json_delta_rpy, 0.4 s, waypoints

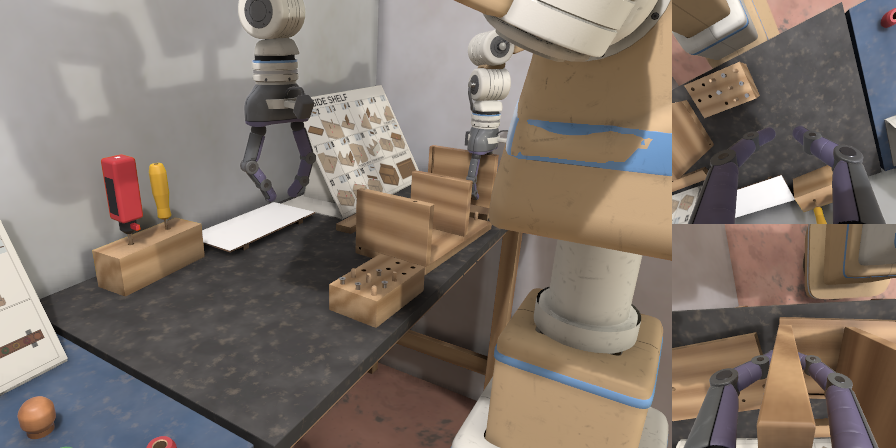R 300 -415 81, 0 -1 -100, 9 100 -1, 9, tips 0 -13 145, 0 13 146. L 402 140 211, -2 0 -100, 37 93 -1, 19, tips 0 18 146, 0 -18 146. Base. Camera -60 688 430, 52 -77 -36, -83 -56 0

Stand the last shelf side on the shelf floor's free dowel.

{"right": {"position": {"x": -0.4, "y": -0.3, "z": -3.3}, "rotation": {"roll": 0.0, "pitch": -0.2, "yaw": 0.0}, "grip": 0.00, "thumb": {"thumb_x": 0.0, "thumb_y": 34.9, "thumb_z": -24.3}, "index": {"index_x": 0.0, "index_y": -50.1, "index_z": -42.6}}, "left": {"position": {"x": -0.1, "y": 0.2, "z": 0.0}, "grip": 0.16, "thumb": {"thumb_x": 0.0, "thumb_y": 0.5, "thumb_z": 0.1}, "index": {"index_x": 0.0, "index_y": -0.4, "index_z": 0.1}}, "base": {"forward": 0.0, "left": -0.1, "turn_left": 0.0}}
